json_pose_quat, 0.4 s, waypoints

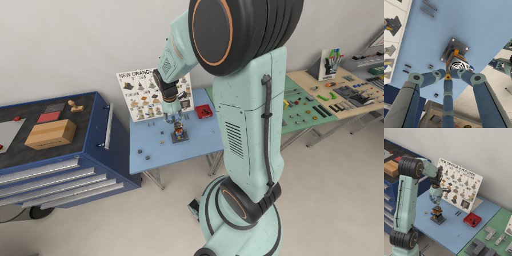R 417 -30 151, 1 0 -100, -92 40 -1, 10, tips 0 -13 146, 11 7 146, -12 7 146. Base. Camera 28 164 678, 45 -36 -82, -63 -77 0
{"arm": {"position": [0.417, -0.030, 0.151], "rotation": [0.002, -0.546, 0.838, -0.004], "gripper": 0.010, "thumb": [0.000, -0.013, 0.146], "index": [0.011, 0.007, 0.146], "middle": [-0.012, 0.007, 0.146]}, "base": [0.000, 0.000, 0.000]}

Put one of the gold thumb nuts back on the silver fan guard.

{"arm": {"position": [0.417, -0.031, 0.148], "gripper": 0.000, "thumb": [0.000, -0.008, 0.143], "index": [0.003, 0.003, 0.143], "middle": [-0.004, 0.003, 0.142]}}
